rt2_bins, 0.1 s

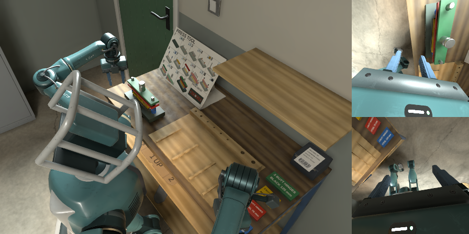R 375 -181 337, 0 0 -100, 0 -100 0, 110. L 68 606 229, 0 -1 -100, 99 13 -1, 49. Base. Camera 194 -481 1055, 10 70 -71, 99 -14 0

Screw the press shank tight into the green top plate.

1 128 128 128 128 128 128 0 128 128 128 128 128 128 142 128 128 128
